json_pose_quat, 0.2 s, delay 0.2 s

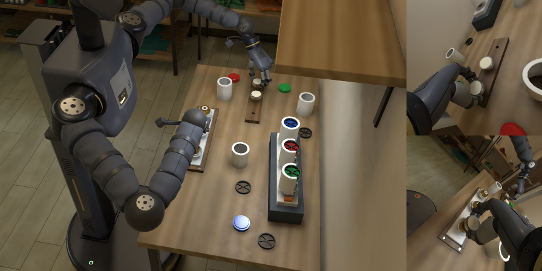R 346 -13 89, 1 3 -100, -17 99 2, 37, tips 15 20 124, 25 72 125, 7 72 124, -10 43 56, -22 42 51. L 516 404 48, 2 -1 -100, -77 64 -2, 38, tips 15 -20 124, 23 -73 125, 6 -73 125, -10 -43 56, -22 -42 51. Base. Camera 572 -934 1075, -14 69 -71, 98 21 0
{"right": {"position": [0.346, -0.013, 0.089], "rotation": [0.007, -0.084, 0.996, 0.012], "gripper": 0.037, "thumb": [0.015, 0.020, 0.124], "index": [0.025, 0.072, 0.125], "middle": [0.007, 0.072, 0.124], "ring": [-0.010, 0.043, 0.056], "little": [-0.022, 0.042, 0.051]}, "left": {"position": [0.516, 0.404, 0.048], "rotation": [0.007, -0.423, 0.906, -0.008], "gripper": 0.038, "thumb": [0.015, -0.020, 0.124], "index": [0.023, -0.073, 0.125], "middle": [0.006, -0.073, 0.125], "ring": [-0.010, -0.043, 0.056], "little": [-0.022, -0.042, 0.051]}, "base": [0.000, 0.000, 0.000]}

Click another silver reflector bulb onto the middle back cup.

{"right": {"position": [0.346, -0.014, 0.093], "rotation": [0.002, -0.085, 0.996, 0.007], "gripper": 0.021, "thumb": [0.019, 0.060, 0.109], "index": [0.022, 0.052, 0.120], "middle": [0.006, 0.053, 0.118], "little": [-0.022, 0.041, 0.051]}, "left": {"position": [0.517, 0.404, 0.047], "rotation": [0.006, -0.423, 0.906, -0.008], "gripper": 0.024, "thumb": [0.016, -0.035, 0.121], "index": [0.023, -0.065, 0.123], "middle": [0.006, -0.066, 0.123], "little": [-0.021, -0.041, 0.051]}}
